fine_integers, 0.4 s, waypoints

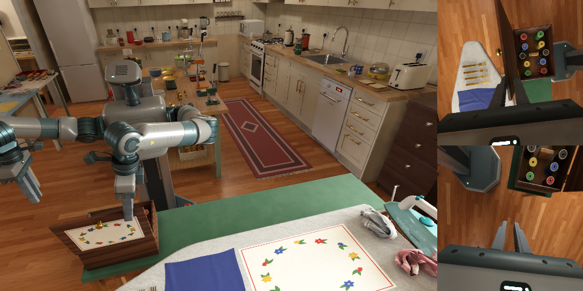R 455 -368 1035, 0 1 -100, 100 1 0, 20. L 686 -28 1086, -2 -17 -99, -100 2 1, 20. Base. Camera 1237 111 1633, -81 22 -54, 28 96 -3
45459,-36772,103549,-22030,-22319,-171,1973,68618,-2770,108629,21052,-21444,1691,2007,0,0,0

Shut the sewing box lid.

45464,-36767,103554,-22032,-22322,-167,1973,65593,-2618,109132,21241,-21713,2147,1708,-1,-3,-2
